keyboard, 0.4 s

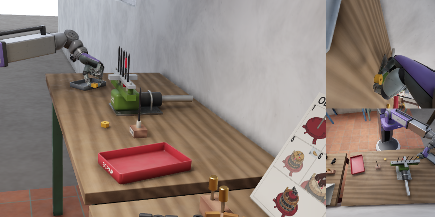R -260 471 1810, 9 80 -60, 99 0 16, 6, tips 15 29 122, 15 67 123, 7 33 70, -8 29 64, -17 31 57. Base. Camera 536, 2 30 96, 100 -7 0

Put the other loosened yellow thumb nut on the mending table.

> d2 f36 w5 e4 x6
